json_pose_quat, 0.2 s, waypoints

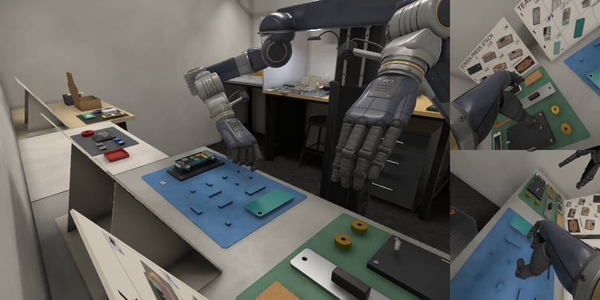R 395 -47 66, 0 -1 -100, 0 100 -1, 35, tips 15 13 111, 15 81 112, 7 44 74, -10 40 66, -22 39 59. L 430 268 193, 0 0 -100, -100 0 0, 96, tips 15 12 123, 21 -106 124, 4 -106 125, -13 -107 122, -28 -104 102. Base. Camera 836 436 386, -57 -73 -38, -77 63 -5
{"right": {"position": [0.395, -0.047, 0.066], "rotation": [0.002, -0.002, -1.000, 0.003], "gripper": 0.035, "thumb": [0.015, 0.013, 0.111], "index": [0.015, 0.081, 0.112], "middle": [0.007, 0.044, 0.074], "ring": [-0.010, 0.040, 0.066], "little": [-0.022, 0.039, 0.059]}, "left": {"position": [0.430, 0.268, 0.193], "rotation": [0.001, 0.707, -0.707, -0.001], "gripper": 0.096, "thumb": [0.015, 0.012, 0.123], "index": [0.021, -0.106, 0.124], "middle": [0.004, -0.106, 0.125], "ring": [-0.013, -0.107, 0.122], "little": [-0.028, -0.104, 0.102]}, "base": [0.000, 0.000, 0.000]}

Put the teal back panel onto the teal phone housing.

{"right": {"position": [0.404, 0.039, 0.053], "rotation": [-0.001, -0.009, -1.000, 0.001], "thumb": [0.015, 0.013, 0.112], "index": [0.015, 0.082, 0.112], "little": [-0.021, 0.039, 0.059]}, "left": {"position": [0.429, 0.268, 0.192], "rotation": [0.001, 0.707, -0.707, 0.000]}}
